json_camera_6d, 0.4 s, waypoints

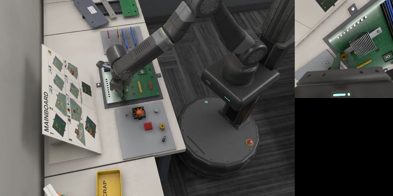R -114 -26 1226, -1 57 82, 31 -78 55, 20. Base. Camera 1882, 1 -58 -82
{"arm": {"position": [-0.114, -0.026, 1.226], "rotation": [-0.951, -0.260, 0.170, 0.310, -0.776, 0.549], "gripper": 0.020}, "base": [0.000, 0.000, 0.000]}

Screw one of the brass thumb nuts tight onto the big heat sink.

{"arm": {"position": [-0.114, -0.025, 1.225], "rotation": [-0.405, -0.751, 0.521, 0.914, -0.322, 0.246], "gripper": 0.011}, "base": [0.000, 0.000, 0.000]}
